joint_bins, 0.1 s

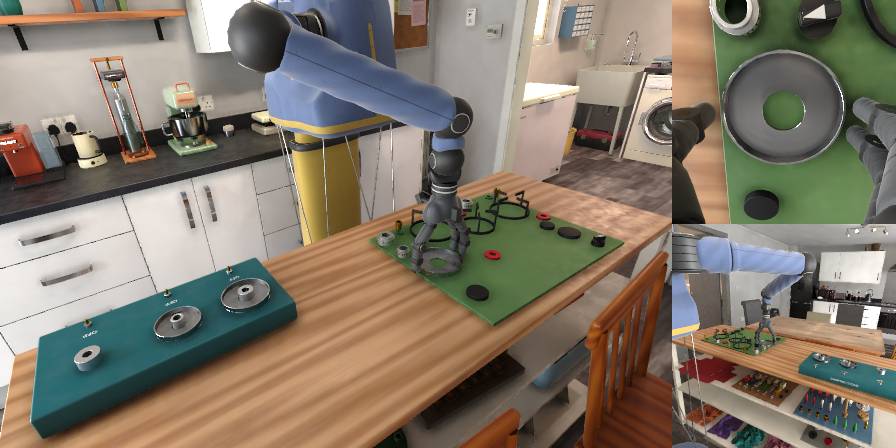R joints 94 35 -117 104 -65 -3 68, 719 -187 37, -1 -1 -100, 1 100 -1, 132, tips 0 -78 176, 15 76 178, -15 77 178. Torso joints 824. Base. Camera 1282 -838 584, -76 46 -47, 55 83 -7

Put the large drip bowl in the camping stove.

128 128 127 127 129 128 128 221 128 128 128 128 128 128 128 128 128 128 128 128 128
